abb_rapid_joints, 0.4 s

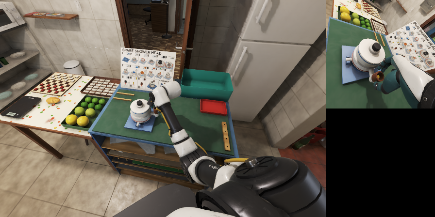R joints 23 9 98 14 -83 -7, 546 -263 126, 0 0 -100, 99 16 0, 38, tips 15 20 124, 24 74 125, 6 73 125, -10 41 62, -22 41 55. Torso joints 439. Base. Camera 62 -42 701, 59 -33 -73, -48 -87 0
MoveAbsJ [22.7,8.7,97.6,14.0,-83.4,-7.1], vmax, fine, tool0;
g_MoveTo 38.4;
Set_thumb [15.0,20.1,124.3];
Set_index [24.1,73.6,125.5];
Set_middle [6.3,73.3,125.2];
Set_ring [-9.8,40.5,62.3];
Set_little [-21.9,40.6,54.8];
Set_torso [438.5];
Set_base [0.0,0.0,0.0];

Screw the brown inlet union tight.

MoveAbsJ [32.8,17.8,83.7,48.3,-94.9,-50.9], vmax, fine, tool0;
g_MoveTo 38.3;
Set_thumb [14.8,19.8,124.2];
Set_index [24.1,74.1,125.5];
Set_middle [6.3,73.1,125.2];
Set_ring [-9.8,40.5,65.2];
Set_little [-20.6,38.6,59.8];
